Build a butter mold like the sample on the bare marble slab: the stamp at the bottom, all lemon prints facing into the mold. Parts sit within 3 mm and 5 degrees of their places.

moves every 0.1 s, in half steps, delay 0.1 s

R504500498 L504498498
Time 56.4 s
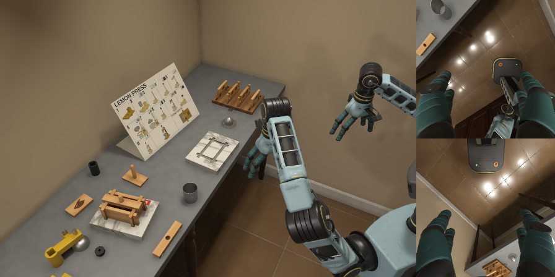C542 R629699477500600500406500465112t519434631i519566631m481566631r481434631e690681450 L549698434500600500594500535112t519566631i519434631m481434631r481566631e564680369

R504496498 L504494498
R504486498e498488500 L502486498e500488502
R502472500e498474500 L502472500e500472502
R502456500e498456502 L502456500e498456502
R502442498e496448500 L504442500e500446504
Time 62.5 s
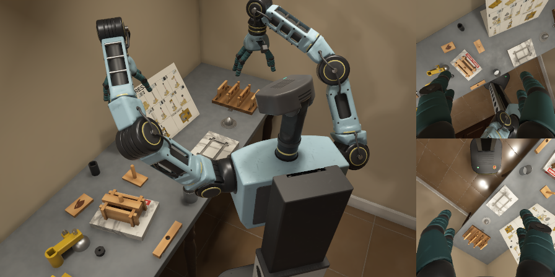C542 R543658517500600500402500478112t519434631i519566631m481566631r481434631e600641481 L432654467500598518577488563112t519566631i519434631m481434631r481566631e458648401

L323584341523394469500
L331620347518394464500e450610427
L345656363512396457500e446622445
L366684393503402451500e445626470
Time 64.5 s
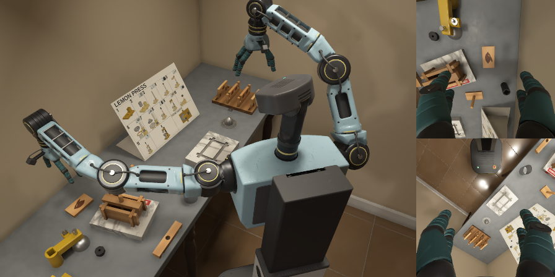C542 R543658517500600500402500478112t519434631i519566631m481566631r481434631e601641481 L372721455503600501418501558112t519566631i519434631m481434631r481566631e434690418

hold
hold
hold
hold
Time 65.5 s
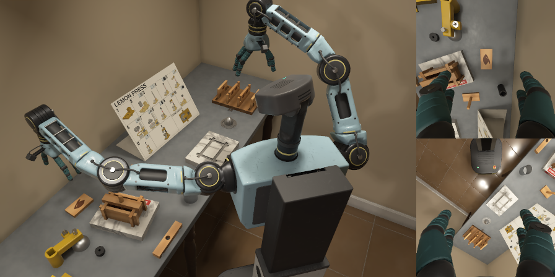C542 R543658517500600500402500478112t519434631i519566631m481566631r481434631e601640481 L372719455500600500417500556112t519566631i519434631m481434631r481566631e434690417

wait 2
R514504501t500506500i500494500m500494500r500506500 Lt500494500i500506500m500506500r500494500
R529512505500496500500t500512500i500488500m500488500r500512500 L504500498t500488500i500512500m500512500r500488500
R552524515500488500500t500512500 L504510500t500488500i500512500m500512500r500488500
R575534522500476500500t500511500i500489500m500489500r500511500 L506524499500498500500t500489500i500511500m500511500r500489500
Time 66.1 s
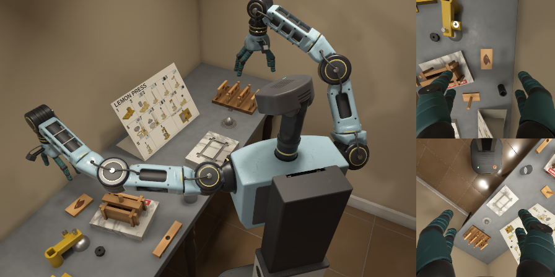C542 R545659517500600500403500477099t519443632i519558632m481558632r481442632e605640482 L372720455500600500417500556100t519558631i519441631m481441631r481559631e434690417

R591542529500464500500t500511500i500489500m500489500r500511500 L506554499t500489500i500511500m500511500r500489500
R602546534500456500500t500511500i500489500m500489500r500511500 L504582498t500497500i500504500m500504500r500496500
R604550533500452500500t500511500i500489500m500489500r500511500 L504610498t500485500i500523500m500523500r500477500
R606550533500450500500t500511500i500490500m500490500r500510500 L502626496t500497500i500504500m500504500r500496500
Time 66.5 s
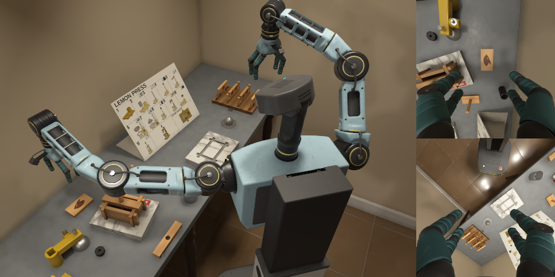C542 R559666522500600500409500459074t519456631i519546632m481546632r481454632e622641486 L372729456500600499417500555080t519548631i519452631m481452631r481548631e434693413

R606552533500448500500t500511500i500489500m500489500r500511500 L502632496i500502500m500503500r500497500
R608552535500448500500t500512500i500489500m500489500r500511500 L502626498i500495499m500495499r500505499
R608552535500448498500t500512500i500489500m500489500r500511500 L504610498
R608552535500448498500t500506499i500488499m500488499r500512499e579540506 L504590498
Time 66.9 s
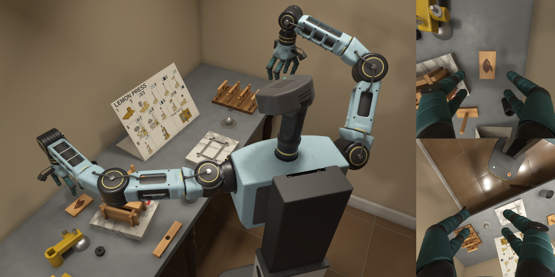C542 R575674528499600500424500435048t519470632i519534632m481534632r481466632e638647488 L372749456500600499417501555071t519544631i519457632m481457632r481543632e434697411

R606552535500448498500t500506499i500493499m500493499r500506499e573542503 L504564496
R606550535500450498500t500504500i500494500m500494500r500506500e570544499 L502542496
R606550533500450498500t500503499i500495499m500495499r500505499e566548499 L502522498
R608552533500450498500t500513496i500479493m500479493r500521493e564550497
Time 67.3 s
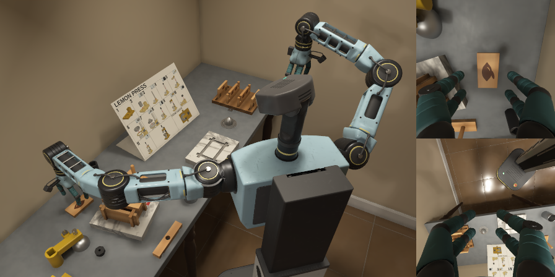C542 R592683534500600500445500416032t519477631i519525631m481525631r481475631e650654488 L372760455500600500417501555072t519544631i519456631m481456631r481544631e434698410

R606552535500448500500t500504499i500494498m500494498r500506498e560552496
R606552535500448500500t500511497i500484495m500484495r500516495e555550492
R606552535500448500500t500493502i500509503m500509503r500492503
R606552535500448498500t500493502 L502498498
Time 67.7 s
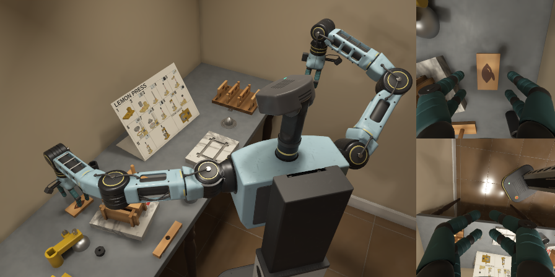C542 R609691540499600500471500404009t519486628i519511627m481511627r481489627e660663487 L372761455500600500417500555072t519544631i519456631m481456631r481544631e434698410

R606552535500448498500
R606552535502450498500
R604550533502452500500i500502501m500502501
R598548530502454500500
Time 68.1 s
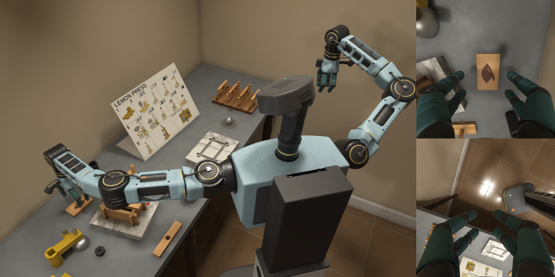C542 R625699546500600499499499400027t519478631i519522631m481522631r481479631e666670486 L372761455500600500417500555072t519544631i519456631m481456631r481544631e434698410

R589542527502462498500
R577536524502472498500
R558526520
R540518514
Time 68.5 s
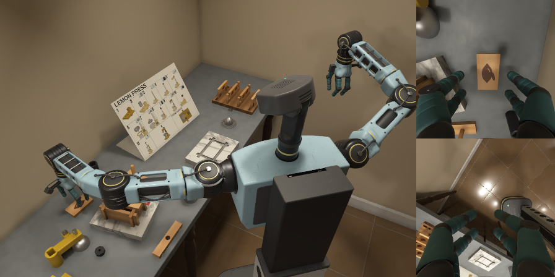C542 R639706551500600500520500402028t519478631i519522631m481522631r481479631e670675484 L372761455500600500417500555072t519544631i519456631m481456631r481544631e434698410

R523510506500498500500
hold
hold
hold
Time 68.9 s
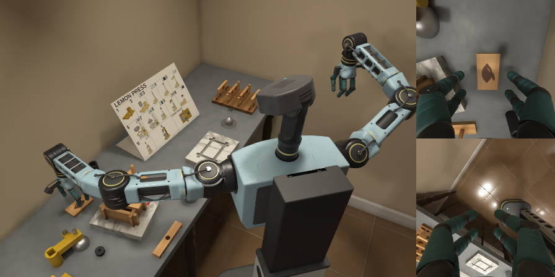C542 R642708552500600500521500402028t519478631i519522631m481522631r481479631e670676484 L372761455500600500417500555072t519544631i519456631m481456631r481544631e434698410

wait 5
R504498498 L500498500
hold
hold
hold
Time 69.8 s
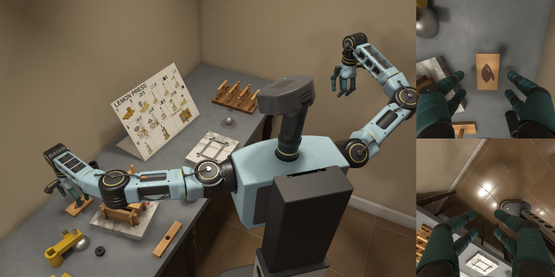C542 R643708552500600500521500402028t519478631i519522631m481522631r481479631e670676484 L372761456500600500417500555072t519544631i519456631m481456631r481544631e434698411

L500510500
L500522502
L499540506
L499554506
L499560506
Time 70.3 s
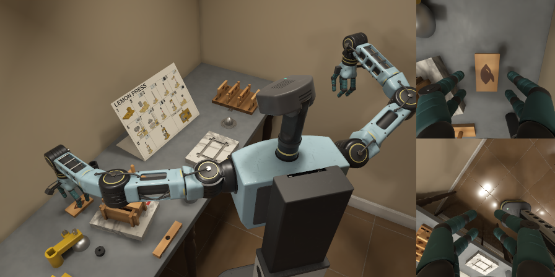C542 R643708552500600500521500402028t519478631i519522631m481522631r481479631e670676484 L372764456500600500417500555072t519544631i519456631m481456631r481544631e434698412

R502500498 L498562502
L500550500
L500536498
L502520498
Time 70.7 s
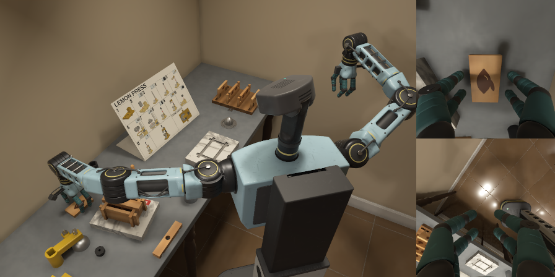C542 R643708552500600500521500402028t519478631i519522631m481522631r481479631e670676484 L371774457501600500417501555072t519544631i519456631m481456631r481544631e433700417

hold
hold
hold
hold
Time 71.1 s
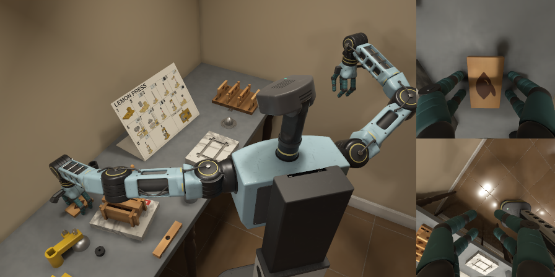C542 R643708552500600500521500402028t519478631i519522631m481522631r481479631e670676484 L371776457500600500417500555072t519544631i519456631m481456631r481544631e433700417

Lt500495500i500505500m500505500r500495500
hold
Lr500495500
Lt500495500i500505500m500505500r500495500
Lt500495500i500505500m500505500r500495500
Lt500495500i500505500m500505500r500495500
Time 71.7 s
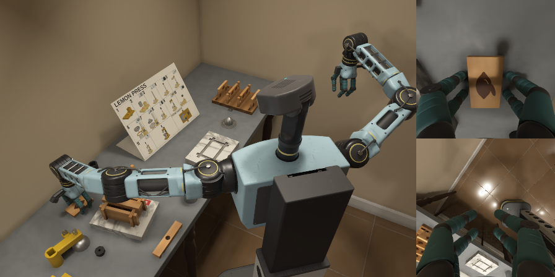C542 R643708552500600500521500402028t519478631i519522631m481522631r481479631e670676484 L372776457500600500417500555062t519539631i519461631m481462631r481538631e433700417

Lt500495500i500505500m500505500r500495500
Lt500495500i500505500m500505500r500495500
Lt500495500i500505500m500505500r500495500
Lt500495500i500505500m500505500r500499500
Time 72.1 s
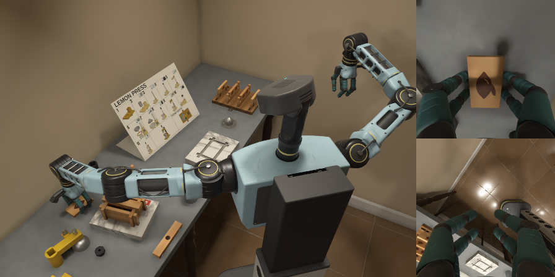C542 R643708552500600500521500402028t519478631i519522631m481522631r481479631e670676484 L372776457500600500417500555053t519535631i519465631m481465631r481535631e433700417

Lt500499500i500501500m500501500r500499500
Lt500493499i500510499m500511499r500489499
Lt500487498i500520496m500520496r500479496
Lt500483496i500527493m500527493r500473493
L500500498
L500492498
L500480498
L502462498
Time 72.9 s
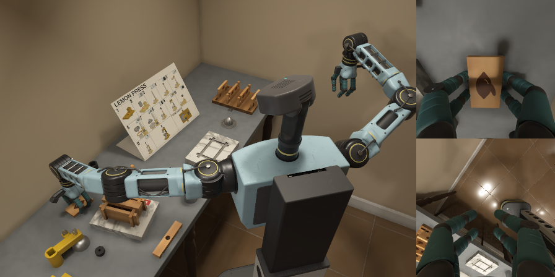C542 R643708552500600500521500402028t519478631i519522631m481522631r481479631e670676484 L371776457500600500417500555050t519532631i519467631m481467631r481533631e433700417

L504444500
L504416498
L504390500
L502374498
